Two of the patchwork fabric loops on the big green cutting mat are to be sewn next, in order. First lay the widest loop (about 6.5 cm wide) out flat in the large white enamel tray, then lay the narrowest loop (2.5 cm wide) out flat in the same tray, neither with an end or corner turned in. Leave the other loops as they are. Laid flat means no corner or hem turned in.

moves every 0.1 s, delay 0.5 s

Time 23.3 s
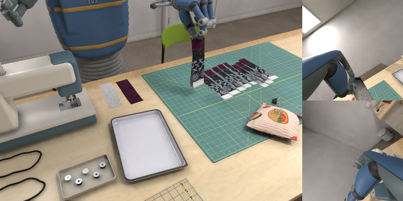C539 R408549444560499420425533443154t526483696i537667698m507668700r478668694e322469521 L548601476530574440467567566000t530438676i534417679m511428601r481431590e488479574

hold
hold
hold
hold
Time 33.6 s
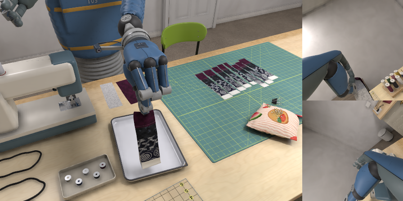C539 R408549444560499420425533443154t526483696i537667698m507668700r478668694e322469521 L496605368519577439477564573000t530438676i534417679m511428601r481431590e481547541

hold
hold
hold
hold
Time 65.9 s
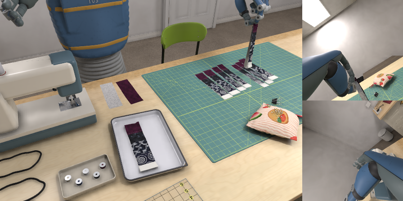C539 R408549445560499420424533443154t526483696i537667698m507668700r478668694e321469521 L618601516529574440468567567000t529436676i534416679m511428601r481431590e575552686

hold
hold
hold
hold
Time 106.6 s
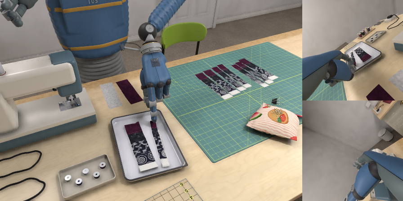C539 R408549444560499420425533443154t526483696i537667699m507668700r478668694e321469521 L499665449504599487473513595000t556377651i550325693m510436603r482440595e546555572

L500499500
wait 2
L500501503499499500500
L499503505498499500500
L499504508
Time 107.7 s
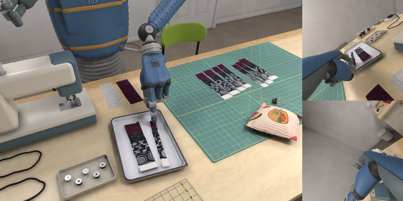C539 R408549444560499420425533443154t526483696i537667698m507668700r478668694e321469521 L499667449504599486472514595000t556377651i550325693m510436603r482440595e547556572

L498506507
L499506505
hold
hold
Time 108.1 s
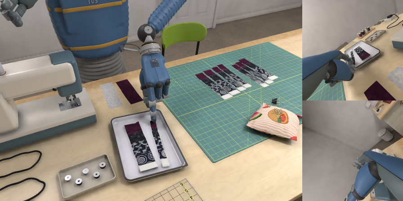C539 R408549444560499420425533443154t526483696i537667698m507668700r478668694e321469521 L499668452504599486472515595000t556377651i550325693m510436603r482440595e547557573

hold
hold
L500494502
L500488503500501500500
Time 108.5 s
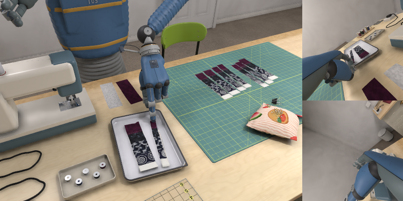C539 R408549444560499420425533443154t526483696i537667698m507668700r478668694e321469521 L498670453504599486472514595000t556377651i550325693m510436603r482440595e548559574

L501480502
L503474499
L513475492
L525477484501500500500e498489498
L535481478e498493498
L538482476e498495498
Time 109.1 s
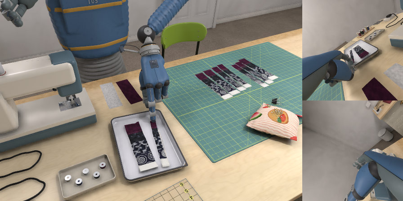C539 R408549444560499420425533443154t526483696i537667698m507668700r478668694e321469521 L498669454504599486473514595000t556377651i550324693m510436603r482440595e549557574

L536482477e498497498
L532483481e498498498
L525487486e497498497
L517490491e497500497
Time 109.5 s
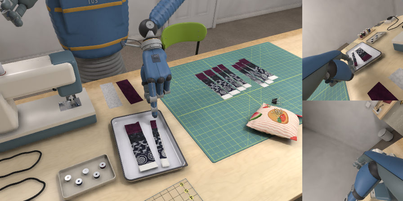C539 R408549444560499420425533443154t526483696i537667698m507668700r478668694e321469521 L503661450504599487473514595000t556377651i550324693m510436603r482440595e549552575

L509494495
hold
hold
hold
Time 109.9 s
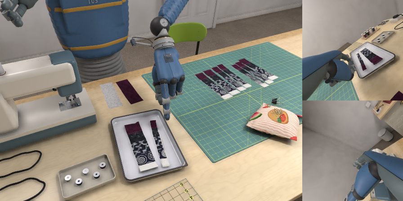C539 R408549444560499420425533443154t526483696i537667699m507668700r478668694e321469521 L514656443503599488473512596000t556377651i550324693m510436603r482440595e549549575

hold
L505492506497499499500
L510483511494499498500
L518471519489498496500
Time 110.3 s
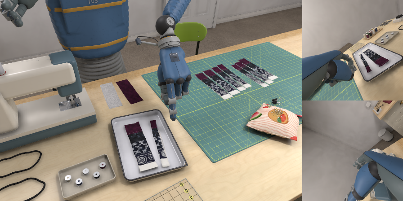C539 R408549444560499420425533443154t526483696i537667698m507668700r478668694e321469521 L518655441503599487473513595000t556377651i550324693m510436603r482440595e549549575

L522463524486498496500e531502538
L526459528484497495500e533506543
L528459529484497495500e532509545
L528459529484497495500
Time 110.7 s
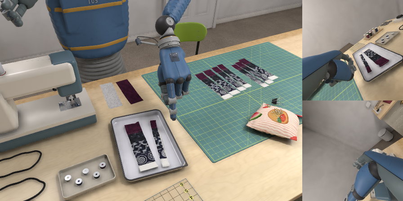C539 R408549444560499420425533443154t526483696i537667698m507668700r478668694e321469521 L518654441504599486473515595000t556377651i550324693m510436603r482440595e551549577

L527459528484497495500
L525461525485497495500
L522466523487497496500
L517474517491498497500
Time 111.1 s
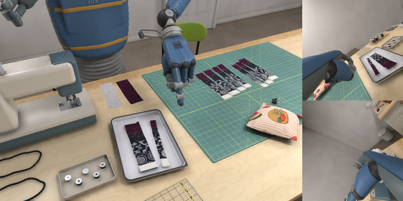C539 R408549445560499420425533443154t526483696i537667698m507668700r478668694e321469521 L526642447511594469471533590000t556377651i550324693m510436603r482440595e562549591

L511482512494499498500e506506514
Le502505505
L502496503
hold
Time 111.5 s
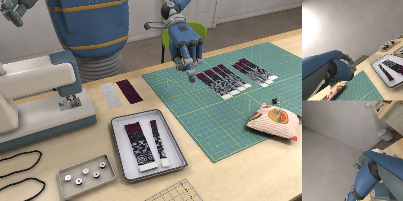C539 R408549444560499420425533443154t526483696i537667699m507668700r478668694e321469521 L535628455518586452471551581000t556377651i550324693m510436603r482440595e570551606

hold
hold
hold
hold
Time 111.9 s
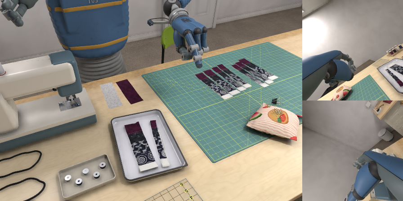C539 R408549445560499420425533443154t526483696i537667699m507668700r478668694e321469521 L540622459520581446471558576000t556377651i550324693m510436603r482440595e572553611

hold
L498498500
hold
hold
hold
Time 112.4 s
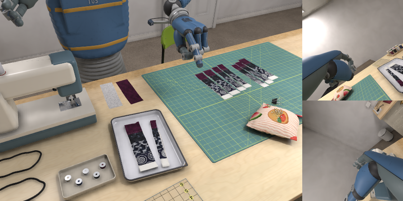C539 R408549444560499420425533443154t526483696i537667698m507668700r478668694e321469521 L540622459520582446471558576000t556377651i550324693m510436603r482440595e572552611

hold
Lt500502504i499500500m500500501
Lt498523525i496502502m500502520r500503508
Lt490560545i491505504m499483563r499502541
Lt481617541i489512505m498433587r497467585
Lt478610519i492507503m498401567r497412585
Lt481567500m499421527r497392547
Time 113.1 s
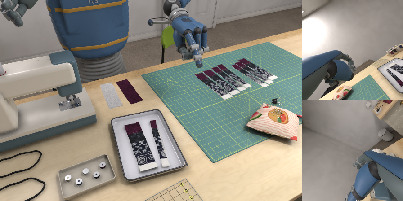C539 R408549444560499420425533443154t526483696i537667698m507668700r478668694e321469521 L539622459520582446471558576000t556377652i550324693m510436603r482440595e572552611

L499498501t489530494m499463503r499427509
Lm500487499r500473497
Lr500494499
hold
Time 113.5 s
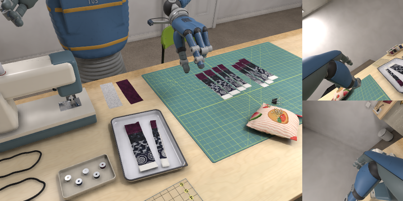C539 R408549444560499420424533443154t526483696i537667698m507668700r478668694e321469521 L539622458520582446471558576109t538488703i538334698m508372697r479404685e572552611

Lr500499500
hold
hold
hold
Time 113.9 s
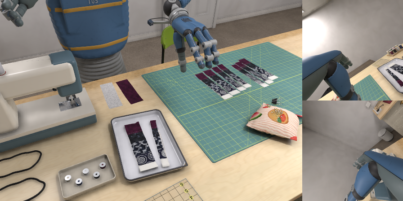C539 R408549444560499420425533443154t526483696i537667698m507668700r478668694e321469521 L539622459520582446471558576154t527517696i537333698m507333700r478332694e572552611

hold
hold
hold
hold
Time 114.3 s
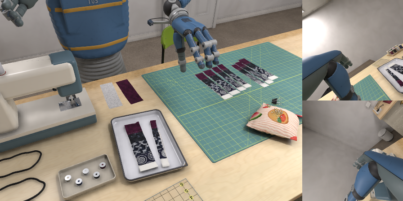C539 R408549444560499420425533443154t526483696i537667698m507668700r478668694e321469521 L539622459520582446471558576154t527517696i537333698m507332700r478331694e572552611

hold
hold
hold
hold
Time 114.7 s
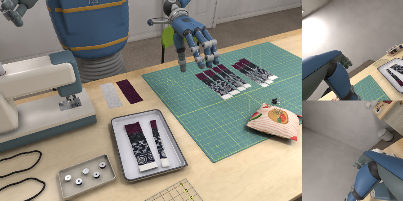C539 R408549444560499420425533443154t526483696i537667699m507668700r478668694e321469521 L539622459520582446471558576154t527517696i537333698m507332700r478331694e572552611

done
